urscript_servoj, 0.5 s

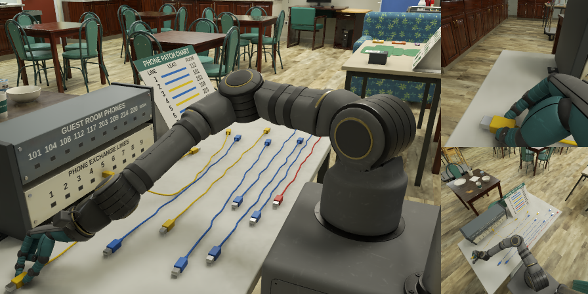R joints 26 85 65 95 30 -36 -40, 581 271 836, 16 65 -74, 97 -23 1, 5, tips 13 27 104, 14 50 106, 6 37 55. Torso joints 568. Base. Camera 39 632 1312, 38 -84 -39, -91 -41 0
servoj([0.4482, 1.4886, 1.1353, 1.6640, 0.5267, -0.6228, -0.7050])
rq_move(241)
set_thumb([0.013, 0.027, 0.104])
set_index([0.014, 0.050, 0.106])
set_middle([0.006, 0.037, 0.055])
set_torso([0.568])
set_base([0.000, 0.000, 0.0000])

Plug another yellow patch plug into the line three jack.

servoj([0.5234, 1.4086, 1.1891, 1.8154, 0.5696, -0.8378, -0.5906])
rq_move(255)
set_thumb([0.014, 0.037, 0.101])
set_index([0.015, 0.041, 0.102])
set_middle([0.006, 0.038, 0.052])
set_base([0.000, 0.000, 0.0004])
